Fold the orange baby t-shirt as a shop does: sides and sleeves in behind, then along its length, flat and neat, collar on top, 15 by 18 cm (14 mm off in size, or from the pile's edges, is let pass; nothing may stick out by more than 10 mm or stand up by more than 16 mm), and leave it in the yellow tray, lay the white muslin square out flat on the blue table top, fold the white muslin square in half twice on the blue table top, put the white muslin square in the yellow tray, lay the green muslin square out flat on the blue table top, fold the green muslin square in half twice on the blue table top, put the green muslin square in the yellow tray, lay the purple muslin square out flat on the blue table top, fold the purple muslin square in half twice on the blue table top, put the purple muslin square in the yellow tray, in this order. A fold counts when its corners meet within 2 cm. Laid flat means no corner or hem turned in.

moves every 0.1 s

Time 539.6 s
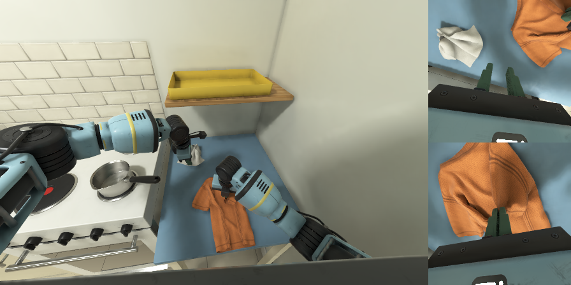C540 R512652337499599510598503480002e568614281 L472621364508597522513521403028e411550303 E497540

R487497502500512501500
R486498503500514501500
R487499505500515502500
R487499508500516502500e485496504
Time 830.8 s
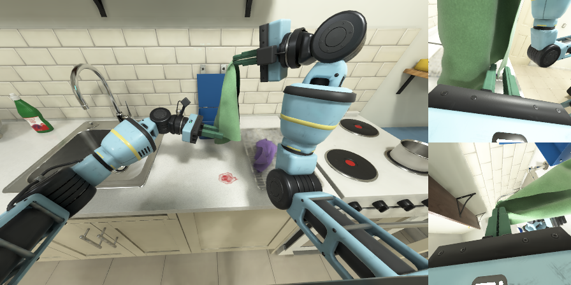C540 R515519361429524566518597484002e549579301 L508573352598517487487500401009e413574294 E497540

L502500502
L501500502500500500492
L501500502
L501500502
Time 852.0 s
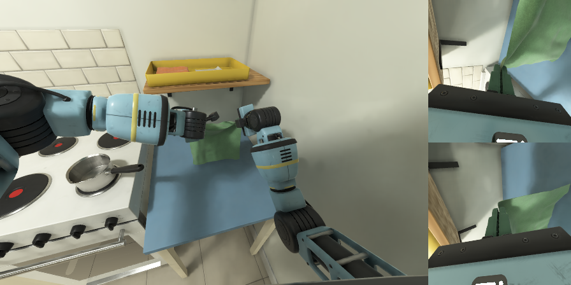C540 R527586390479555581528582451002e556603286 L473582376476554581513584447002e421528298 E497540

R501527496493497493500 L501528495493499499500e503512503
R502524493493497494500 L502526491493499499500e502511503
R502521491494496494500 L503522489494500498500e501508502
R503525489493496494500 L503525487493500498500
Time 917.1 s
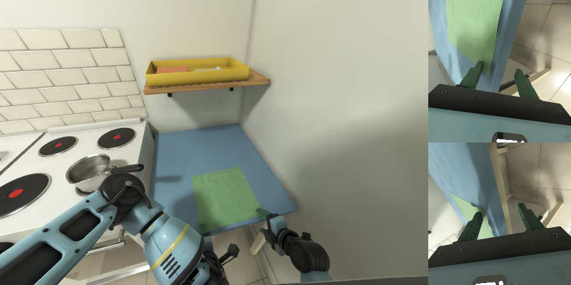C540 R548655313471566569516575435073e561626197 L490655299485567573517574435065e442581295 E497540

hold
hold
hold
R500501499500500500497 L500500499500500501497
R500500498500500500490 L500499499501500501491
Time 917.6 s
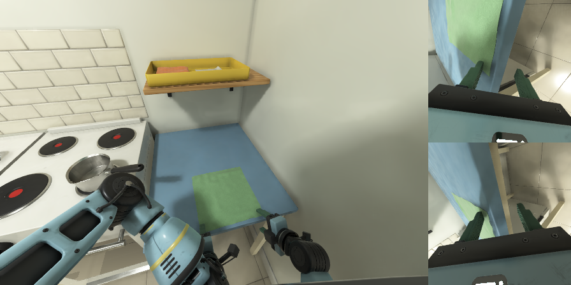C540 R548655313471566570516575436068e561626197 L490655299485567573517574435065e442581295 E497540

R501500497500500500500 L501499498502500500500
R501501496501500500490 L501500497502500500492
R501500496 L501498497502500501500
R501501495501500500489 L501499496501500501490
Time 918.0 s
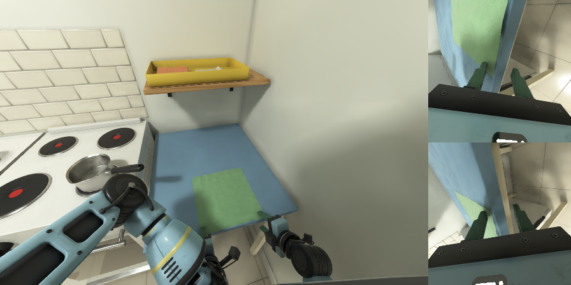C540 R548653312471563572516577439053e561625195 L490653298484564575516577438049e444582294 E497540

R502500496502500501500 L501498497502500500500
R502501495501500501490 L501500496502500500492
R502500495501500500500 L501498496502500500500
R501501495501500500492 L502499496501500501493
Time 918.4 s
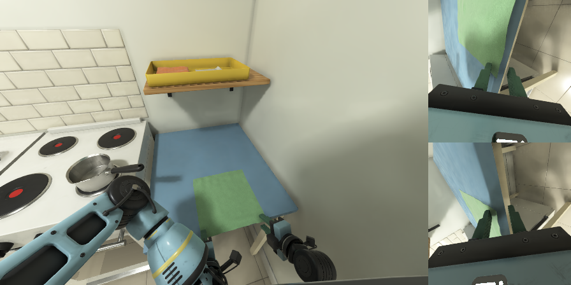C540 R548652311470560575515580442035e563624192 L491652297484561578515580441033e445583294 E497540

R501500496501500501500 L501498497502500501500
R501501496500500501494 L501499497502500500495
R501500497500500500500 L501499498
R501501497500500500500 L501500498501500500500
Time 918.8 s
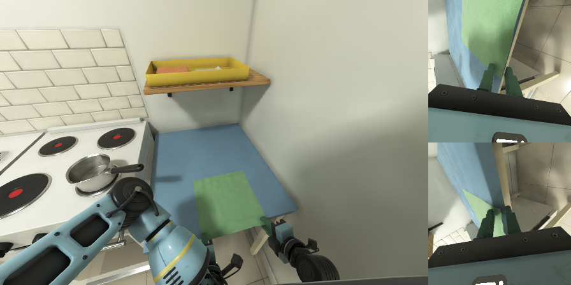C540 R549651309470557576514582444023e564623190 L491651296483558580514582444022e447584293 E497540

hold
L500500499
hold
hold
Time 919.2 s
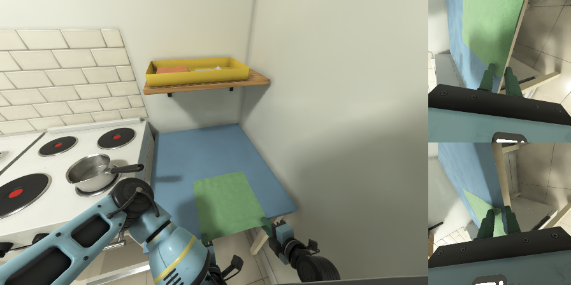C540 R549651309470557577514582445023e564622189 L491651295483557580514582445022e447584293 E497540

R500501500500500500496 L500499501500500500496
R500500501500500500490 L500498502500500500490
R500499501 L500498502
R500499502499500500495 L500499501499500500495
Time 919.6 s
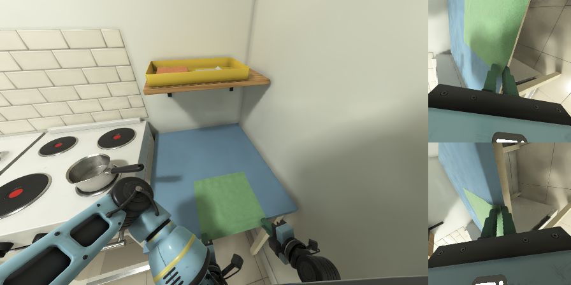C540 R549650309470557577514582445006e564622189 L491650296483557581514582445008e447583293 E497540

R499497503 L499498502
R499497502500500500497 L499499501499500500497
R499496502 L500498501
R500497501 L500500500
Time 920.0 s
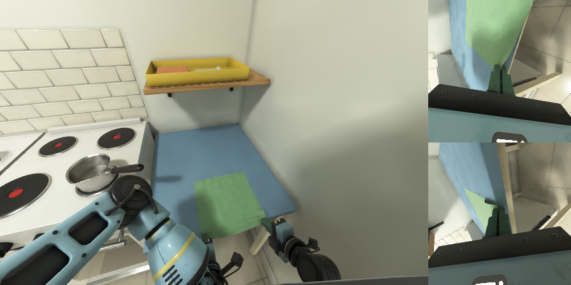C540 R548649309470557577514582445002e563623190 L491648296483557580514582445002e447582294 E497540

R500497501 L500499500
R500498501 L500498500
hold
R500499500
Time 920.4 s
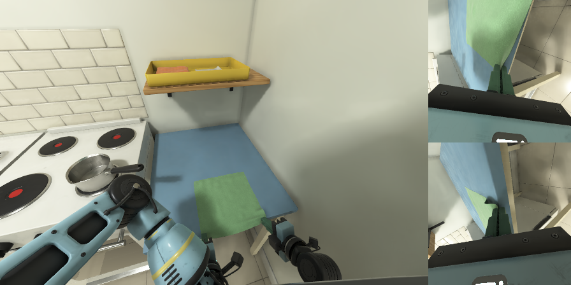C540 R548648310470557577514582445002e563623190 L491648296483558580514582444002e446582294 E497540

hold
hold
hold
R500497501 L499496501
R500492502499500500500 L499492502499500500500e498491504
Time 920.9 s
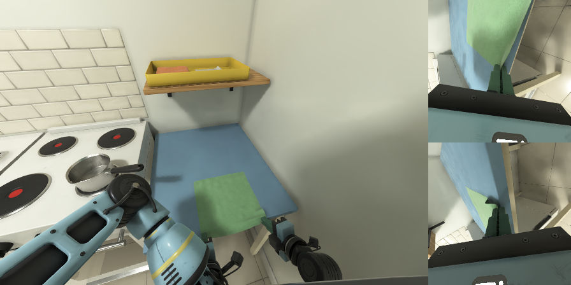C540 R548647310470557576514582445002e563623190 L491647296483558580514582444002e446582294 E497540

R499488503 L499489504497500499500
R499487504499500499500 L499488504497500499500
R499487505498500499500 L499487505497500499500
R498485507 L499487506496500499500
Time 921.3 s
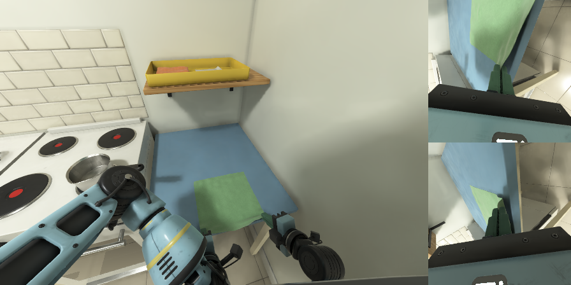C540 R548641312470559575515581443002e562624194 L490641298484562577515579440002e443577297 E497540

R498485508498500500500 L498486508495500499500
R497484509497500499500 L498485509495500499500
R497484512497500499500e499508524 L497484511494500499500
R496483515497500499500 L497485513493500498500
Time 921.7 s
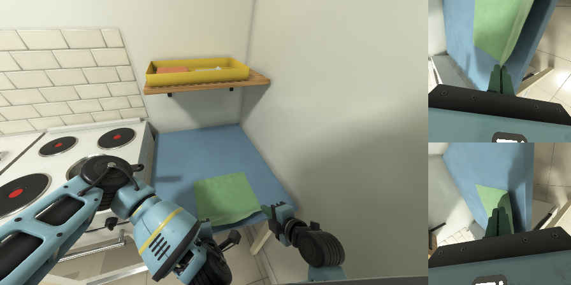C540 R547634316471562573515578440002e560627202 L489635302485568572517573434002e437570299 E497540

R496484517496500499500 L496485516492499498500e480478505
R496484519496500499500 L496485518491499499500
R495486520496500499500 L496487519490499499500
R495487521495500499500 L496489519490499498500
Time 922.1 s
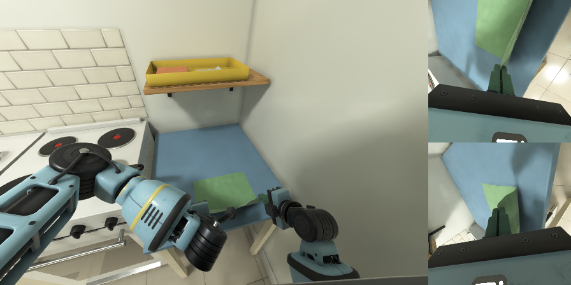C540 R545628324472566569517574435002e559630217 L488629310486578561519563425002e428562300 E497540

R494488523494500499500 L495489521490500498500
R494490524494500499500 L494489523490500498500
R494492525494500498500 L494491524489499498500
R494493526493500498500 L495493524489499499500
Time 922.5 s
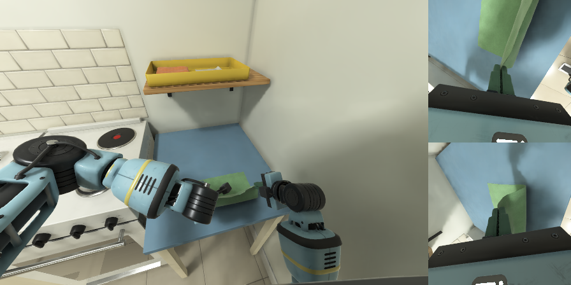C540 R543624334474573563518568429002e557629235 L485624320487587548521550416002e419556300 E497540

R494497526492500498500 L495496524489499499500
R494501525491500498500 L494499525489499498500
R494505525490500497500 L494503525489499498500e495496499
R494507524489500496500 L494506524489500499500
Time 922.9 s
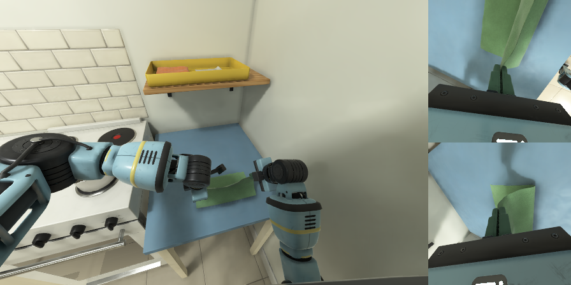C540 R540625346477582552520556420002e555625252 L483625330489594533523535409002e416554299 E497540

R494509523489500496500 L494508523489500499500
R494510522489501496500 L494510522489499499500
R495511520489501496500 L495511520490499499500
R496511518490500497500 L496512519492500499500
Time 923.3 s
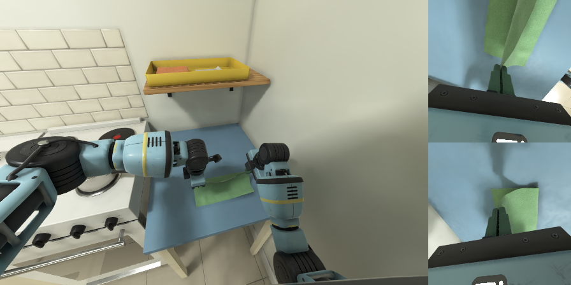C540 R538629354482590539522543412002e553619266 L481628339490598519524521405002e418556299 E497540

R496513516490500497500 L496514517493500499500
R496515515490500497500 L496515515494500499500
R496515514491500497500 L497515514494500499500
R497514512492500497500 L498514513495500499500
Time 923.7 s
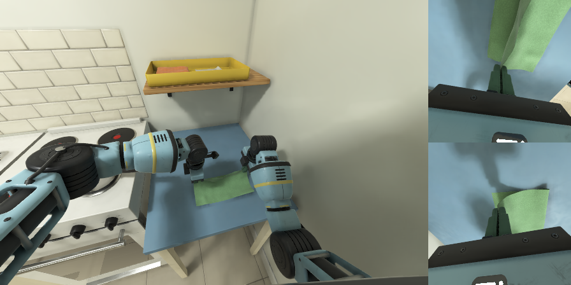C540 R536635361486596524524527407002e552612276 L479635346491599508524510404002e422560300 E497540

R498513510493500497500 L498514511495500500500
R498513509493500498500 L498514509496500500500
R498512508493500498500 L498513507497500499500
R498511506494500498500 L498512506498500499500
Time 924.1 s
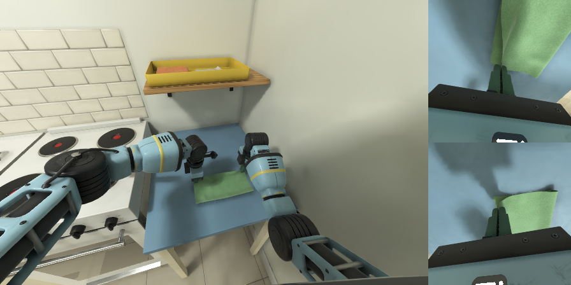C540 R535641365490599513525516404002e551606282 L478641350492600502524504403002e427565300 E497540

R499509505495500499500 L498510505498500499500
R500508503496500499500 L499509504498500499500
R500504502497500499500 L499505503499500500500
hold
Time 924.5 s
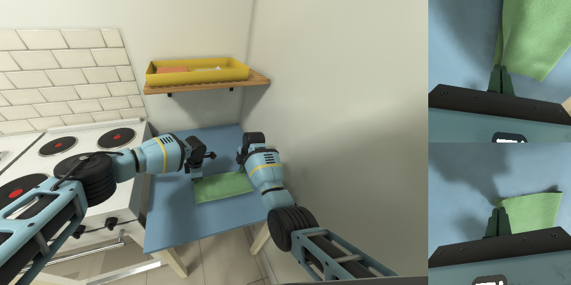C540 R535644366491599508525510404002e551602286 L478644351493600500524502403002e429567299 E497540

hold
hold
R500502500 L500502500
R501504500499500500500 L501503500499500500500
R501506499497500500500 L501505499
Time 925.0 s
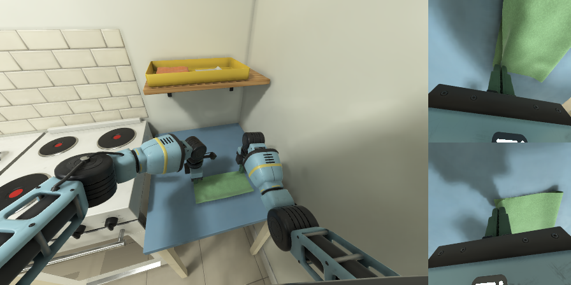C540 R535644366491599508525510404002e551602287 L478644352493600500524502403002e430568299 E497540

R502506499497500499500 L501505498499500500500
R501506498498500499500 L501505498
R501504499498500500500 L501504499
hold
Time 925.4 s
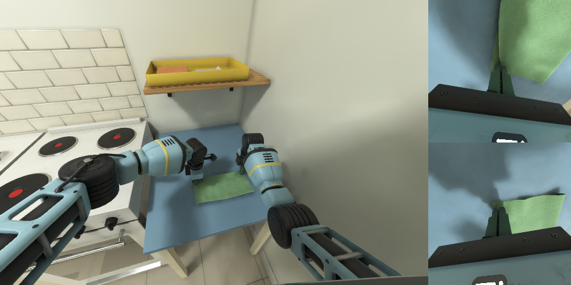C540 R536647366492600504525506403002e551600288 L478646351493600499524501403002e431569299 E497540

L500501500
L500500500499500499500
hold
L500500500500500500500
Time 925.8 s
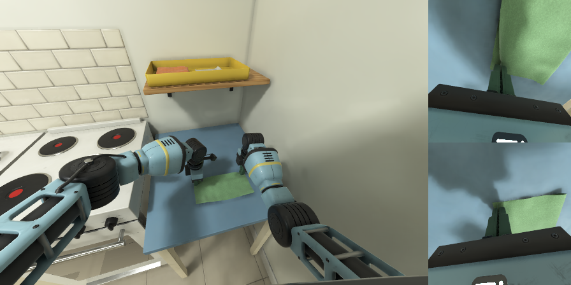C540 R536647366492600503525505403002e551600288 L478647351494600498524500403002e431569299 E497540

R500501500500500499510 L500500500500500500506
R500501501500500499506 L500500501
R499500502500500500510 L499500502500500500507
R499499503 L499500503
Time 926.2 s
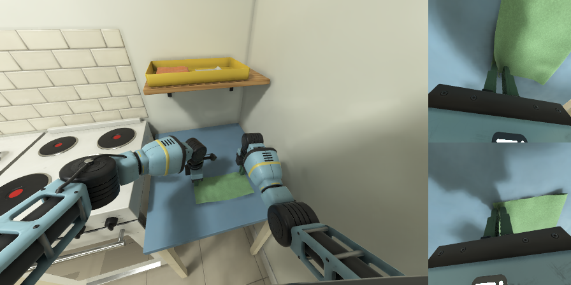C540 R536647366492600503525505403005e551600288 L478647351494600498524500403012e431569299 E497540

R499500504500500500516 L499500504500500500508
R499500504 L499500504
R499500504500500500517 L499501504500500500505
R499500504 L499501504
